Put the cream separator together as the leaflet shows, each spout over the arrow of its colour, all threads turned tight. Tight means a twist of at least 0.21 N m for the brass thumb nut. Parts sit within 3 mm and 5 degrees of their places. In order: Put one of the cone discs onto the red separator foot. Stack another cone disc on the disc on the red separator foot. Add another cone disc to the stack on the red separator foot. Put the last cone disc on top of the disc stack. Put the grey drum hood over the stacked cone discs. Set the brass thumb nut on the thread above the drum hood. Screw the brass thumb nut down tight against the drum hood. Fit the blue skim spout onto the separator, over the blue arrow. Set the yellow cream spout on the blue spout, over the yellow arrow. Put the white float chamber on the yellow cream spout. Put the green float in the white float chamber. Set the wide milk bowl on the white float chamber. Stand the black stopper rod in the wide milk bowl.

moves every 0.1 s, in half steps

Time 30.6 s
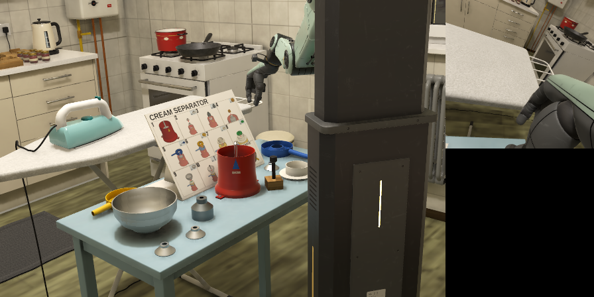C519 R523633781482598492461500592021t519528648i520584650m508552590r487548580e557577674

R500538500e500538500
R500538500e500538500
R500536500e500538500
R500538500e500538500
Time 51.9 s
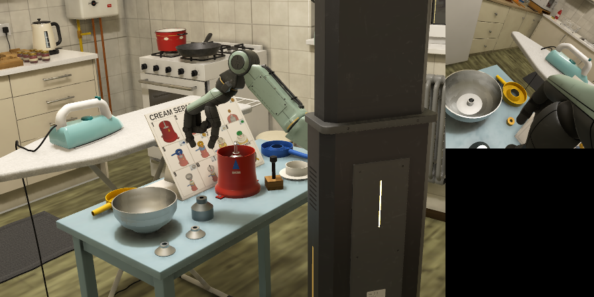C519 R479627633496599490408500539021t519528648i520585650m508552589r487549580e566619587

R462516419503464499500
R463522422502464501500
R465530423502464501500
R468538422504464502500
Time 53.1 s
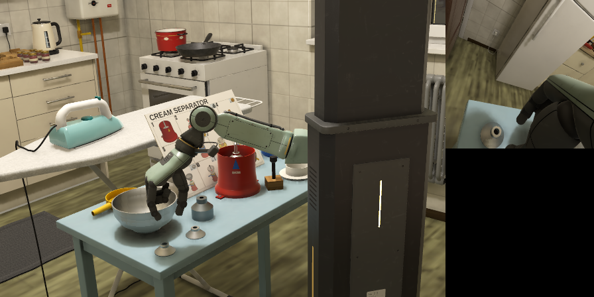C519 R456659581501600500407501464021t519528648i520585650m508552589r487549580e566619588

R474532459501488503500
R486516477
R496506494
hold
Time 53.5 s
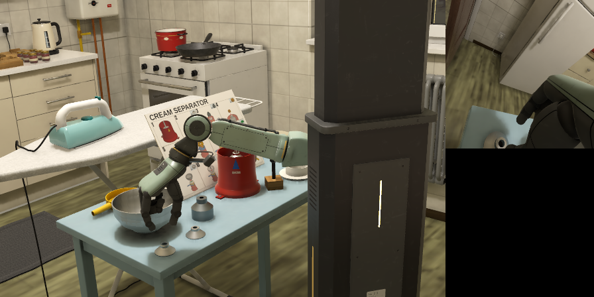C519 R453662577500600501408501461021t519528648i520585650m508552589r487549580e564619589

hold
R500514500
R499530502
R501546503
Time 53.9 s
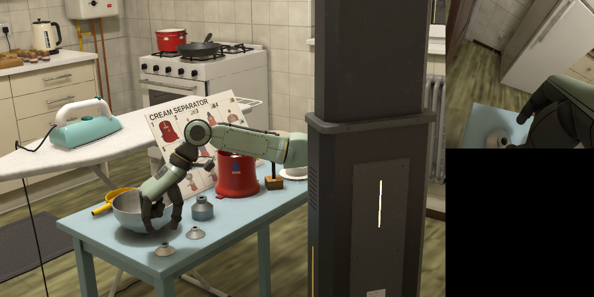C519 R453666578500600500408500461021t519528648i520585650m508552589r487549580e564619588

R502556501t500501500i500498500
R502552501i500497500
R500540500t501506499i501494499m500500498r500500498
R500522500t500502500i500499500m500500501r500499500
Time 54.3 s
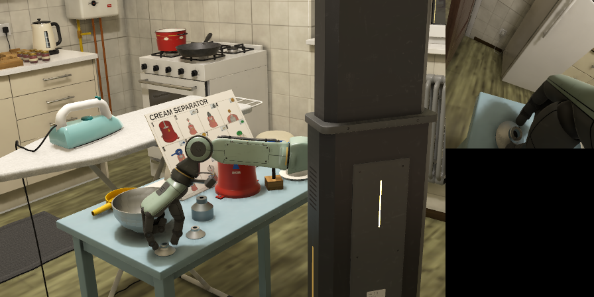C519 R453677578501600500408501461016t520531648i521581650m508552588r487549579e565619588

Rt500502500i500497500m500501500
Rt500498501i499502501m500500501r500500501
hold
Rt500500501i500498500
Rt500505500i501493500
Rt500506500
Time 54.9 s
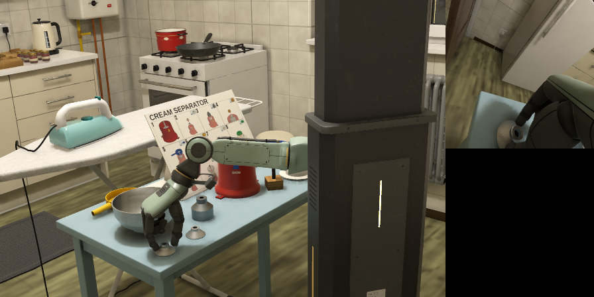C519 R453677578500600500408500461015t520531649i520579651m508552589r487549580e565619588

Rt500506500i501493500
Rt500502499i500497499
Rt501505498i501493498m500500499r500500499
R500498500t501507498i501493498m500500497r500500496
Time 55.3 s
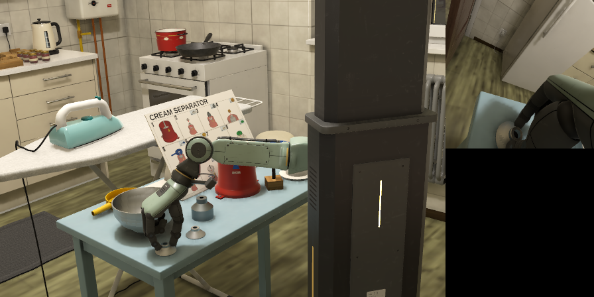C519 R453677578500600500408500461010t520534649i521575650m508552589r487549579e565619588

R500482500t501508498i501493498m500500496
R504462502500502500500t500508498i501492498m500500496r500500496
R516438509500510500500t500509498i501491498m500500496r500500497
R528422520500516500500t500510498i501490497m500500496r500500497
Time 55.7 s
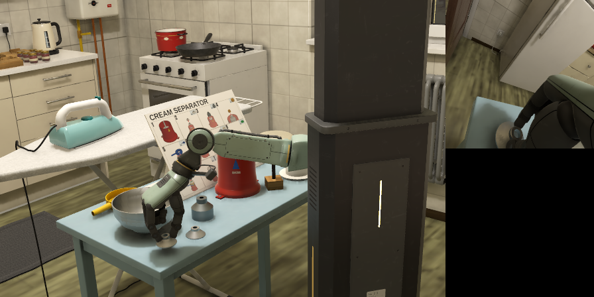C519 R454671578500600500407500463009t520535648i521574650m508552585r487549575e567619588

R536416532500520500500t501510498m500500496r500501497
R542418545500522500500
R543422559501526498500m500500496r500501497
R542430567499528497500
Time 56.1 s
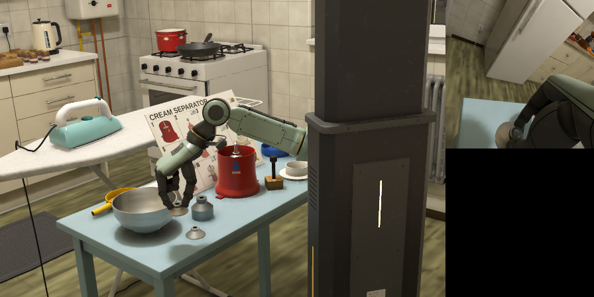C519 R463653586499600500403499478009t520535649i521574650m508552580r487550571e574618587

R539436573499530497500m500501497r500501497
R536442580501534498500
R535448584503536499500
R534456585501536498500m500501499r500501499
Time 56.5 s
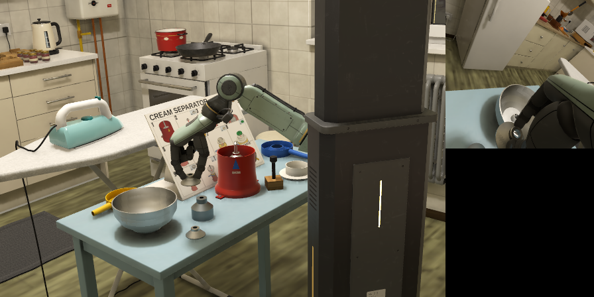C519 R472637605499600499400499505009t520535649i521574650m508553577r487551568e576618585

R532464585501536498500
R529470586501538498500
R530474588503538499500
R532478591503536499500
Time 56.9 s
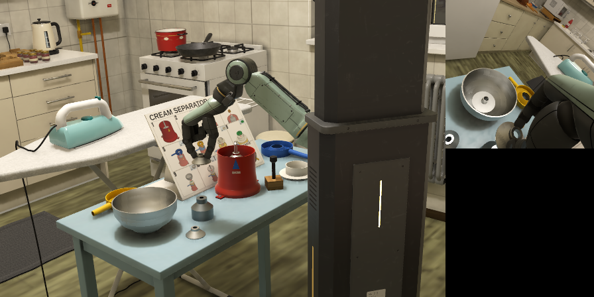C519 R479630624499600499406499533010t520535649i521574650m508554576r487552567e574618583

R534482594502536496500
R537488598502536496500
R537494600503534499500
R539500599503532499500
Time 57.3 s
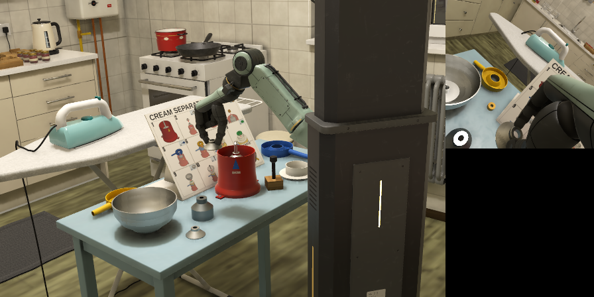C519 R487627645500600499418500557010t520535649i521574650m508554576r487552567e568618585

R544504598503530499500
R546508597501528498500
R547512595501524498500
R545516590503520499500
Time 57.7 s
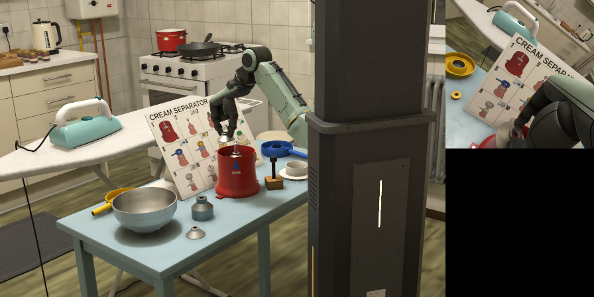C519 R497629666500600499431501572010t520535649i521574650m508554576r487552567e564619590

R537516572503516499500
R529514551503512499500
R516508528503508499500
hold
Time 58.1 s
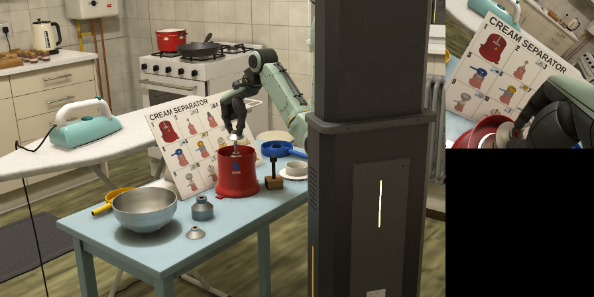C519 R503632678500600499438500579010t520535649i521574650m508554576r487552567e562618593

hold
hold
R499512502
R498526504
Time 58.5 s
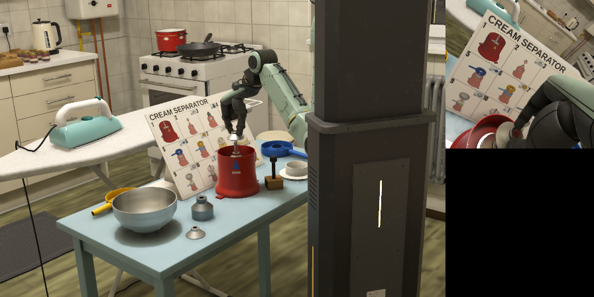C519 R503633678500600500438500579010t520535649i521574650m508554576r487552567e562618593

R499530502
R500532500
R501540498
R501548498
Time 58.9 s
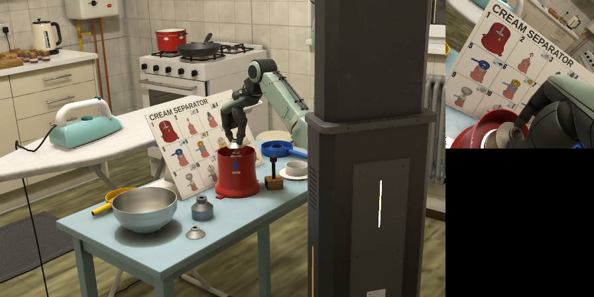C519 R503641678500600500438501579010t520535649i521574650m508554576r487552567e564619589

R500540500
R500530500
R500516500
R500504500
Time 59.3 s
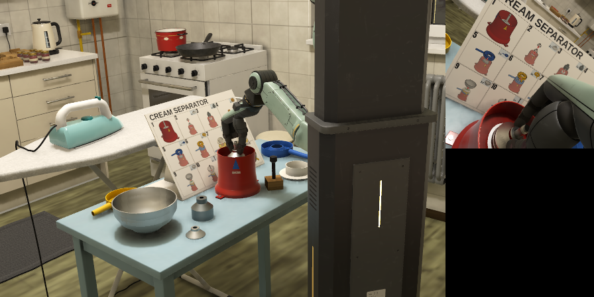C519 R503648678500600500438500579010t520535649i521574650m508554576r487552567e566619587

hold
hold
Rt501505499i501495499
R500498500t499500500i500499500
R500496500t500499500i500501500
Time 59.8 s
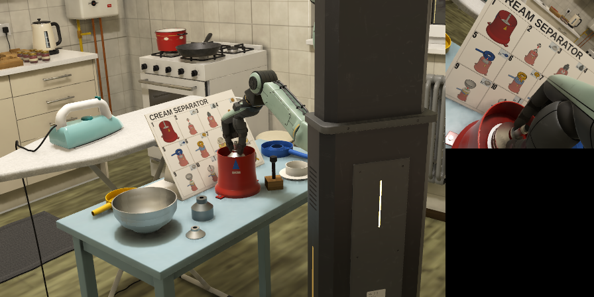C519 R503647678500600500438500579011t520535649i521575650m508554576r487552567e566619587

hold
Rt500499500i500501500
R500494500t500501500i500499500
R500482500t500498500i499503500
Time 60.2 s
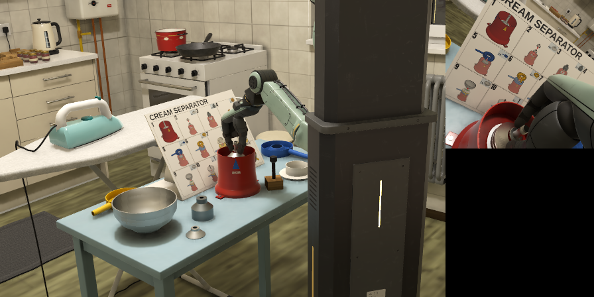C519 R503647678500600500438500579012t519533649i521575650m508554576r487552567e566619587

R500466500t500494500i499508500m500501504r500498505
R500450500t500493500i499509500m500498508r500497507
R496440494t500496500m500496507r500497508
R484444465500504500500m500499507r500499507
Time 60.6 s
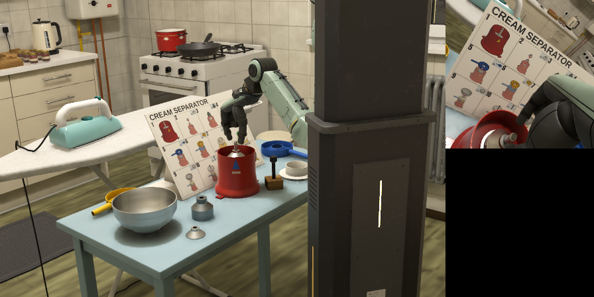C519 R503638678500600500439500579021t519528649i520583650m508553582r487549573e564619591

R473452435500508500500
R467466417498510499500m500501504r500500503
R464478414498510499500
R465492416500510500500m499500502r500500501
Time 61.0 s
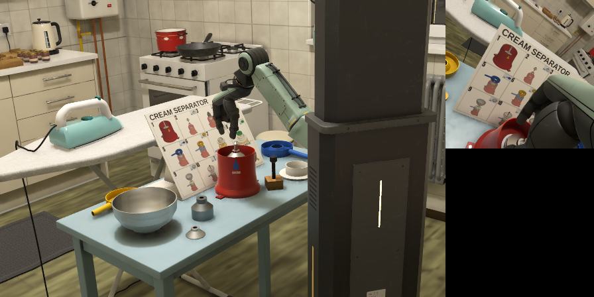C519 R496628661500600500445500583022t519527649i520585650m508552588r487548579e566619587

R468502422500512500500
R470514425498514499500m500500501
R470524427497514501500
R472534428497514501500
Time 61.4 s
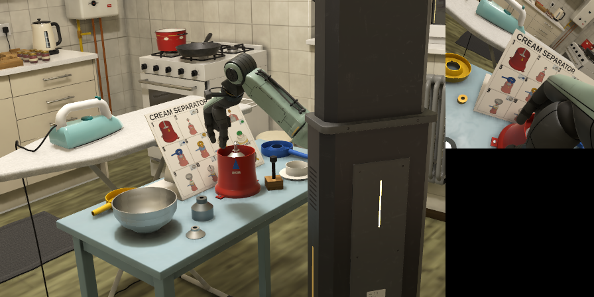C519 R489631644500600501454499589022t519527649i520585650m508552589r487548580e572618585

R473544430497516501500
R473552430498516499500
R473558428498516499500
R472564426499516502500
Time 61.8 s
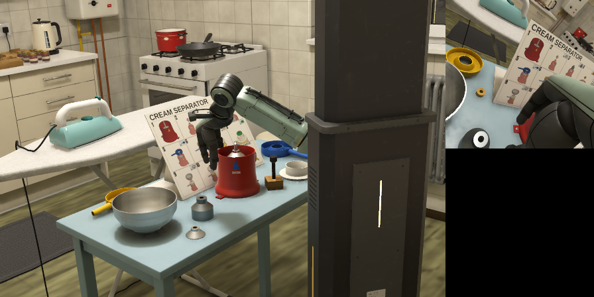C519 R483642628501600500465500594022t519527649i520585650m508552589r487548580e576618587

R472566426499516502500
R472562426497514501500
R470556425498510499500
R470550425498506499500
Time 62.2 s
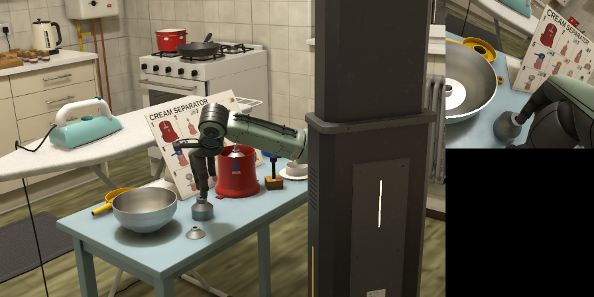C519 R477656611500600501476499597022t519527649i520585650m508552589r487548580e572618589

R475538435497504501500
R481524451
R490510472
R498504490
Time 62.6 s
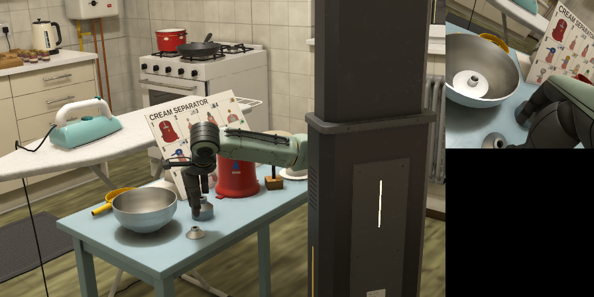C519 R473662600500600501478499597022t519527649i520585650m508552589r487548580e567619589

hold
hold
R499512502
R499528502
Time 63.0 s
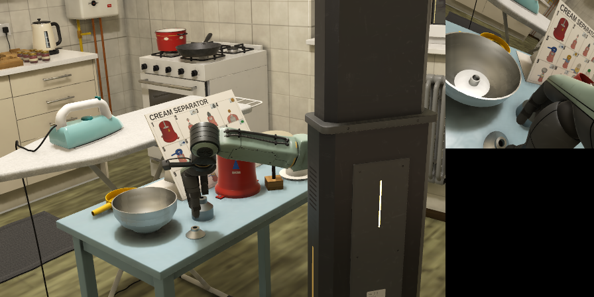C519 R472662600500600500477500597022t519527649i520585650m508552589r487548580e567619589

R500546500
R500556500t500502500i500497500
R500552500t500504499i500495499
R500540500t501508499i501492499m500500497r500501497
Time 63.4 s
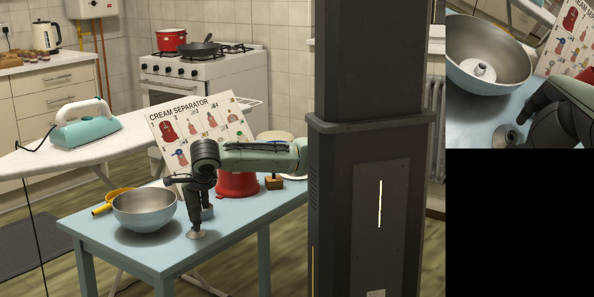C519 R472674600500600500477500597019t519529649i520582650m508552589r487548580e568619589

R500522500t500501500i500499500m499500500r500501500
Ri500502500m500500501r500500501
hold
hold
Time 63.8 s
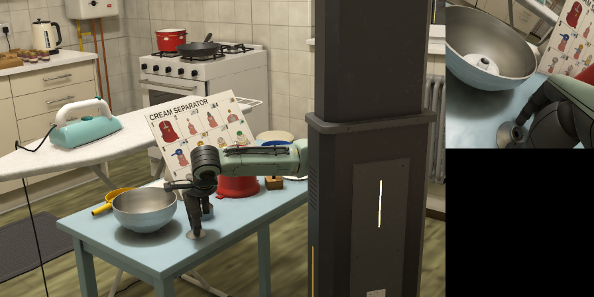C519 R472677600500600500477500597018t519530649i520582650m508552589r487549580e568619589

Rt500501500i500499500
Rt500505500i500497500
Ri500497500
Rt500504500i500496500
Rt500504500i500496500
Rt500504500i500496500
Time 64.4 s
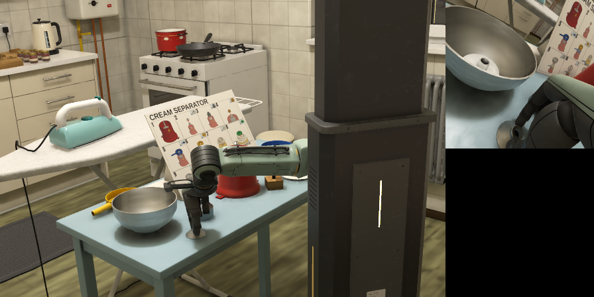C519 R472677600500600500477500597010t520535649i520578650m508552589r487549580e568619589

Rt500502499i500499499
Rt501505498i501495498m500500498r500500498
R500498500t500505498i501494498m500499496r500500496
R502482501t500507499i501493499
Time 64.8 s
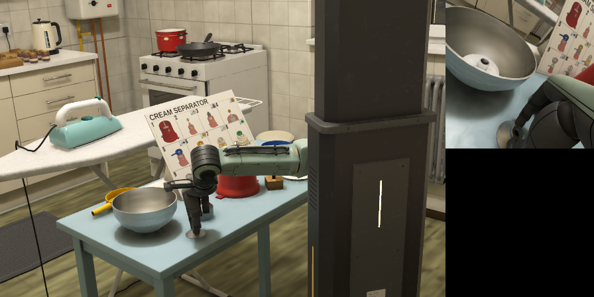C519 R472676600500600500477500597009t520536648i521577649m508552587r487549577e568619589

R504460506t500507499i501493499m500500496r500500496
R513442525t501508498i501492498m500500496r500500497
R520428545t501510498i501491498m500500496r500500497
R526422558m500500496r500501497
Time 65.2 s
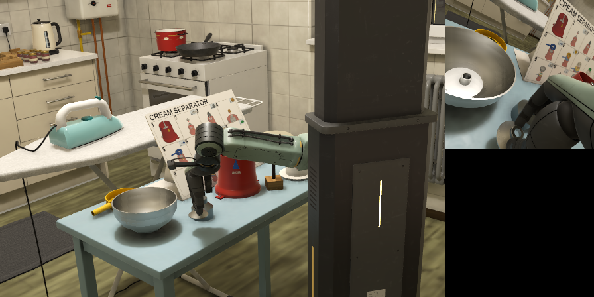C519 R476662607499600500477500597008t520537648i521576650m508552582r487549573e571618589

R530422564
R532426569m500500496r500501497
R533428572
R534434575i502490497m500501497r500501497
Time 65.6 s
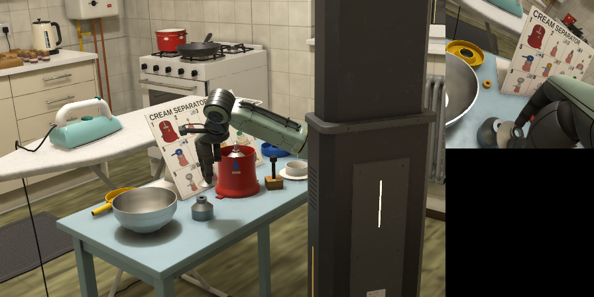C519 R483646622499600499477501597008t520538649i521577650m509552577r487550570e575618588

R534438579
R535442584
R533448587t501509497m500501499r500501499
R532458589
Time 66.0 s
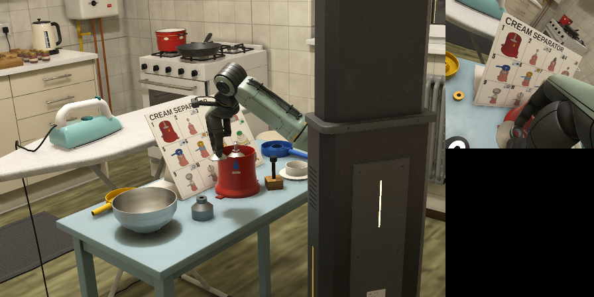C519 R491633641499600499477501597008t520537649i521576650m508553576r487551568e573618586

R533466592
R534476594
R534486596
R532498595
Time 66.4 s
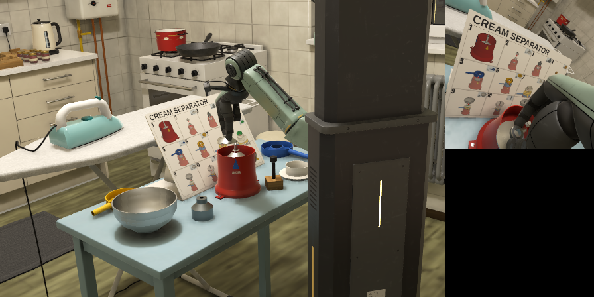C519 R498629662499600499477501597009t520537648i521576650m508554576r487552567e566619587

R529508597
R525514582
R519516560
R510512532
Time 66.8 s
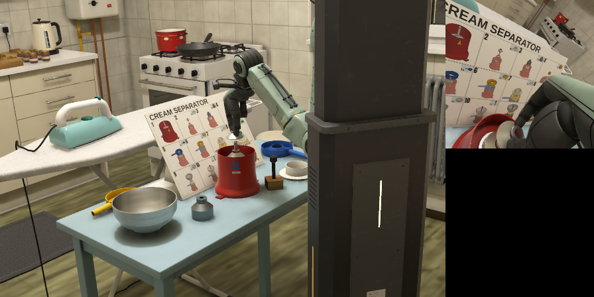C519 R503632678500600499477501597009t520537648i521576650m508554576r487552567e562618592

hold
Rt501508498i500493498
Rt501505499i500496499
R499502502t501504499i500497499m500500502r500500502
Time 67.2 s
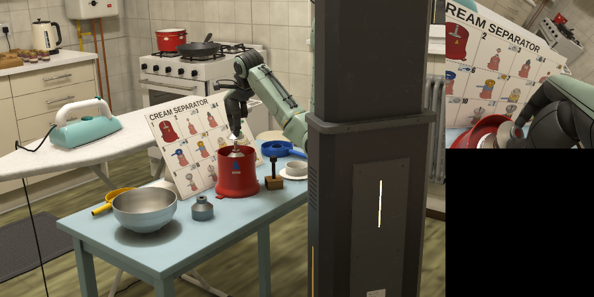C519 R503632678500600500477500597009t520537648i521576650m509554576r487552567e562618592

R500510500m500499503r500499503
R499520497m500499504
R499526497r500499502
R501528498
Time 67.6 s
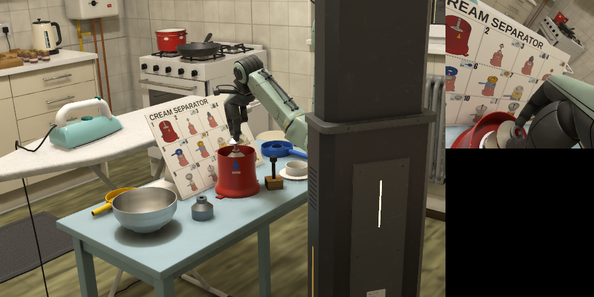C519 R503636678500600500477500597009t520537648i521577650m509553580r487550571e563619591

R501532498
R500538500
R500536500
R500528500
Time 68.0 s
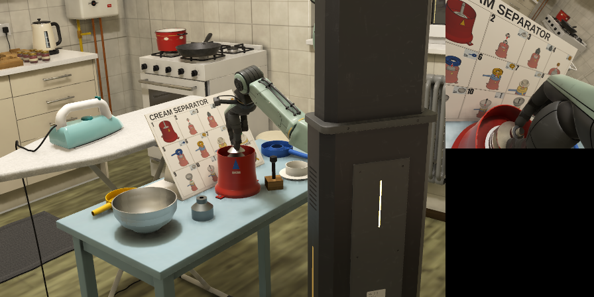C519 R503643678500600500477500597009t520537648i521577650m509553580r487550571e565619588

R500516500
hold
hold
Rt500503500m500500501
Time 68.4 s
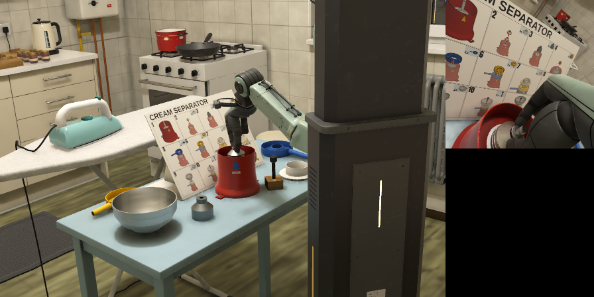C519 R503645678500600500477500597009t520537648i521577650m509553580r487550571e566619587

R500498500t500501500i500498500
Rt500500499i500501500m500500499
R499496502t500499500m500500499
Rt500499500i500501500
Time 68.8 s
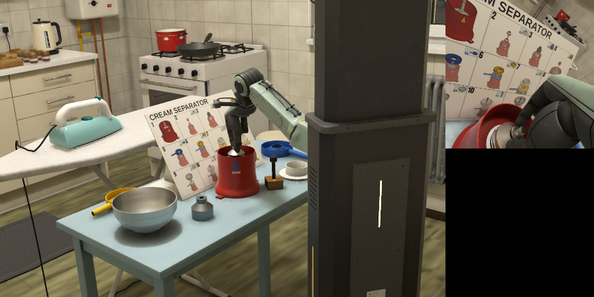C519 R503645678500600500477500597010t520536648i521578650m509553579r487550571e566619587

R500494500t500501500
R500482500t500499500i499501500
R501466498t500494500i499505500m500500502r500500501
R496448494t500490500i499509500m500501504r500499505
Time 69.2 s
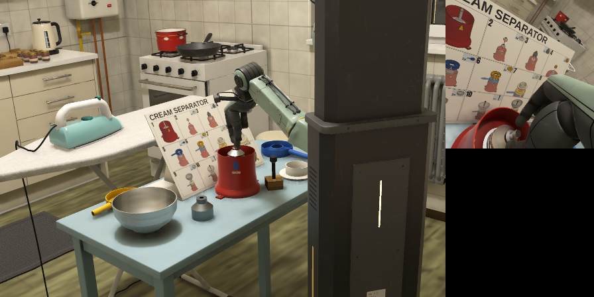C519 R503639677500600500477500597016t520532648i520581650m509553580r487550572e565619588

R492438484t499488500i499512500m499501505r500499506
R479440457498504499500t500491500m499501505r500499506
R464454431498508499500m500499506
R455482416498510499500t500497500m500500503r500499502
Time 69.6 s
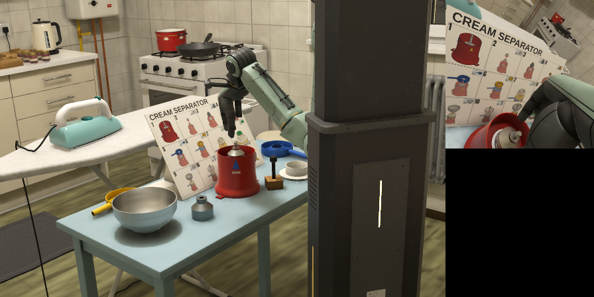C519 R497628666500600501481499598031t520522648i519592650m508553588r487549579e562619591

R454508412498512499500m500500502
R455532414498512499500m500500502r500500501
R456548419498510499500
R456560423498508499500
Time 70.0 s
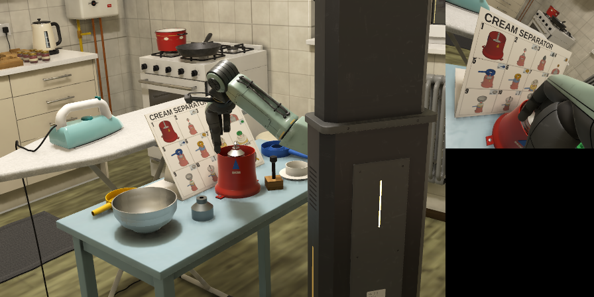C519 R487635648500600501490499600033t520521648i519592650m508553590r487548580e564619589

R457566426497508501500
R460566429
R462562435500502500500
R470550447500502500500
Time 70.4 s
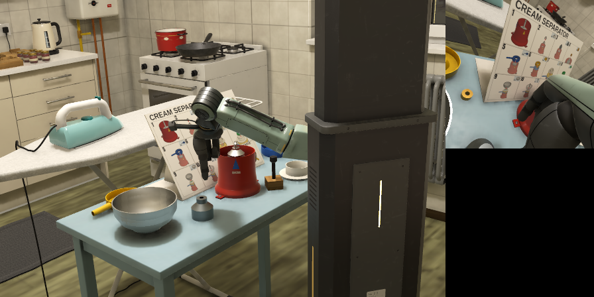C519 R479650633501600501494499600033t520521648i519592650m508553590r487549580e566619588

R477536460497502501500
R488520478
hold
hold
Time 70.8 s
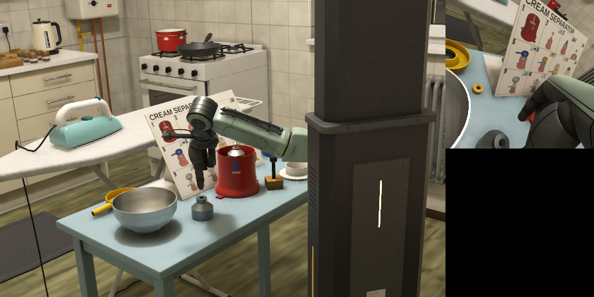C519 R476653628500600500495500600033t520521648i519592650m508553590r487549580e565619588

hold
R500514500
R500530500
R500546500
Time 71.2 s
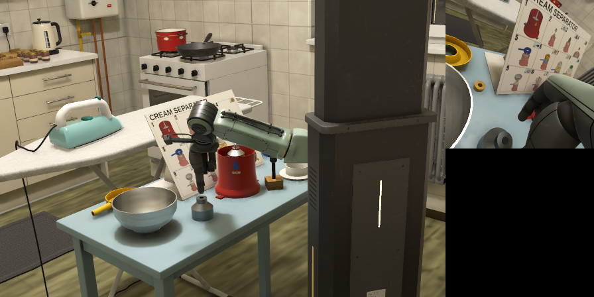C519 R476658628500600500494500600033t520521648i519592650m508553590r487549580e566619588

R500556500t500502500i500498500
R500552500t500505500i500495500
R500538500
R500520500t500501500i500499500
